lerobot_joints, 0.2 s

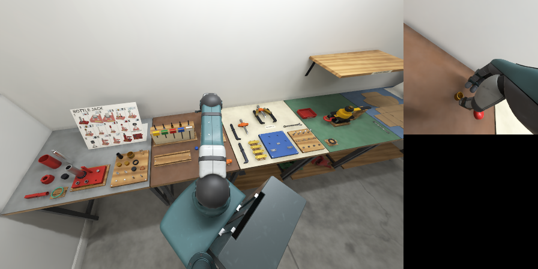R joints 47 70 66 6 0, 562 -511 44, 0 0 -100, 69 -73 0, 24, tips 15 27 125, 21 66 126, 4 66 126. Torso joints 721. Base. Head -46 52. Camera -8 119 866, 43 -44 -79, -72 -70 0
{"j1.pos": 46.7, "j2.pos": 70.3, "j3.pos": 66.3, "j4.pos": 6.4, "j5.pos": 0.0, "grip.pos": 25, "thumb_x.pos": 14.8, "thumb_y.pos": 27.4, "thumb_z.pos": 125.0, "index_x.pos": 21.4, "index_y.pos": 65.9, "index_z.pos": 125.6, "middle_x.pos": 4.0, "middle_y.pos": 66.2, "middle_z.pos": 125.7, "t1.pos": 721.4, "forward.pos": 0.0, "left.pos": 0.0, "turn_left.pos": 0.0, "pan.pos": -45.8, "tilt.pos": 51.9}

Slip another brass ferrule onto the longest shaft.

{"j1.pos": 46.4, "j2.pos": 72.9, "j3.pos": 64.7, "j4.pos": 5.3, "j5.pos": 0.1, "grip.pos": 25, "thumb_x.pos": 14.6, "thumb_y.pos": 28.0, "thumb_z.pos": 124.9, "index_x.pos": 21.5, "index_y.pos": 65.7, "index_z.pos": 125.5, "middle_x.pos": 4.0, "middle_y.pos": 66.3, "middle_z.pos": 125.7, "t1.pos": 721.4, "forward.pos": 0.1, "left.pos": 0.0, "turn_left.pos": 0.0, "pan.pos": -45.7, "tilt.pos": 52.0}
